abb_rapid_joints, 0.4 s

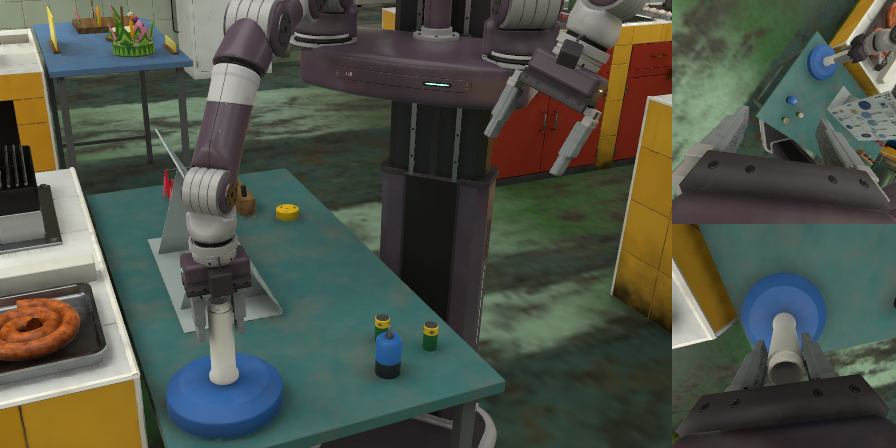R joints -7 90 -2 54 1 38 -38, 566 -122 143, -1 0 -100, -70 72 1, 48. L joints 29 15 18 114 42 38 103, 401 275 440, 22 -35 -91, -25 -92 29, 94. Torso joints 888. Base. Camera 1381 435 766, -83 -37 -42, -41 91 1
T_ROB_R: MoveAbsJ [-7.3,90.0,-1.6,53.9,0.6,38.4,-37.6], vmax, fine, tool0;
T_ROB_R: g_MoveTo 48.2;
T_ROB_L: MoveAbsJ [29.4,15.4,18.4,114.4,42.1,38.1,102.8], vmax, fine, tool0;
T_ROB_L: g_MoveTo 94.0;
Set_torso [887.7];
Set_base [0.0,0.0,0.0];

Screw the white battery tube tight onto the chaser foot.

T_ROB_R: MoveAbsJ [-7.4,89.4,-0.4,53.4,0.3,38.2,-90.2], vmax, fine, tool0;
Set_base [0.2,0.0,0.0];
